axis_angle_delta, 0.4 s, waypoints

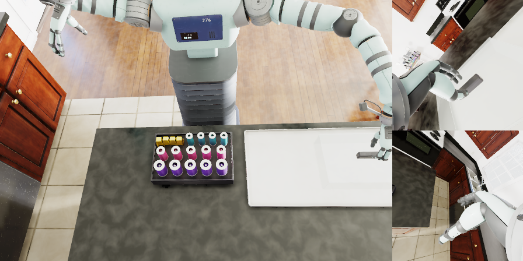R 327 -356 466, 0 0 -100, 83 -56 0, 81, tips 13 -10 103, 18 89 104, 3 90 105. L 556 585 134, 0 0 -100, -100 1 0, 26, tips 13 -20 104, 18 -59 105, 3 -59 105. Base. Camera 952 82 1046, -47 -9 -88, -2 100 -10

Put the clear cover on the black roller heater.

right position: 0.0 0.0 0.0
left position: 0.1 -0.3 -1.9; rotation: -0.05 1.00 0.07 0.5; gripper: 2.6; thumb: 0.0 0.0 0.0; index: 0.0 0.0 0.0; middle: 0.0 0.0 0.0
base: 0.0 0.0 0.0
